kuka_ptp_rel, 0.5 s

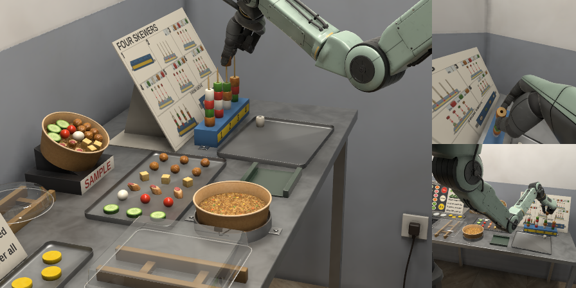R joints -8 40 77 -24 -81 70, 848 40 186, 36 23 -91, 53 -85 -1, 8, tips 20 37 148, 21 76 150, 9 53 77, -13 51 68. Torso joints 636. Base. Camera -542 1154 672, 73 -56 -38, -62 -79 -2

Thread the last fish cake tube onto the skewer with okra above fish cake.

PTP_REL {A1 0.00, A2 -2.16, A3 -3.45, A4 -0.50, A5 5.10, A6 2.41}
GRIP(0.0)
